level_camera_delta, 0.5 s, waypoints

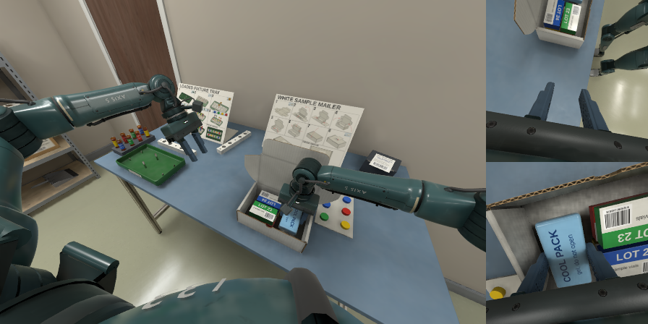R 169 503 308, 0 100 0, -88 0 47, 57. L -145 321 422, 38 90 -20, -48 0 -88, 40. Base. Head 18 40. Camera 553, 0 65 76, 100 0 0

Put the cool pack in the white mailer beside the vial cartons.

R500533499500500500490 L500500500500500500500 B500500500
